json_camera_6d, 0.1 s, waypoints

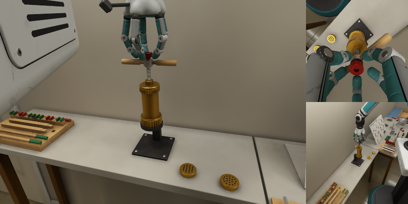R -16 -134 540, 4 91 42, 42 -40 81, 40, tips 0 -28 147, 27 -9 147, 16 23 146, -16 23 147, -26 -8 147. Base. Camera 433, -5 -90 -42
{"arm": {"position": [-0.016, -0.134, 0.540], "rotation": [-0.906, -0.141, 0.399, 0.421, -0.400, 0.814], "gripper": 0.040, "thumb": [0.000, -0.028, 0.147], "index": [0.027, -0.009, 0.147], "middle": [0.016, 0.023, 0.146], "ring": [-0.016, 0.023, 0.147], "little": [-0.026, -0.008, 0.147]}, "base": [0.000, 0.000, 0.000]}

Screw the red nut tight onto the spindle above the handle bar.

{"arm": {"position": [-0.016, -0.134, 0.540], "rotation": [-0.975, 0.133, -0.179, -0.218, -0.401, 0.890], "gripper": 0.041, "thumb": [0.000, -0.027, 0.146], "index": [0.028, -0.009, 0.146], "middle": [0.017, 0.023, 0.146], "ring": [-0.016, 0.023, 0.146], "little": [-0.026, -0.008, 0.146]}, "base": [0.000, 0.000, 0.000]}
